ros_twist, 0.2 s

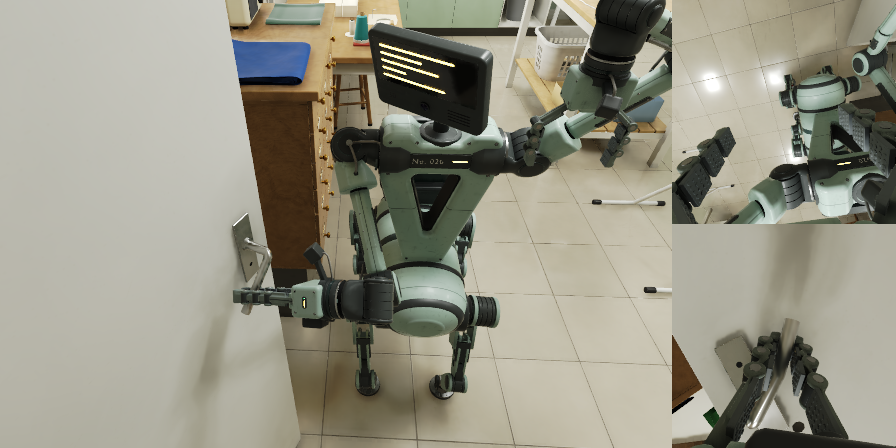R 516 -383 966, -22 -94 -27, 71 -34 62, 15. L 357 163 1152, 0 0 -100, 0 -100 0, 116. Camera 998 -186 1582, -74 -5 -67, -6 100 -2

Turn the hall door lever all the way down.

right_twist: {linear: {x: -0.012, y: -0.019, z: 0.001}, angular: {x: 0.01, y: -0.01, z: 0.03}}
right_gripper: {position: 0.000}
left_twist: {linear: {x: 0.000, y: 0.000, z: 0.000}, angular: {x: 0.00, y: 0.00, z: 0.00}}
left_gripper: {position: 0.116}
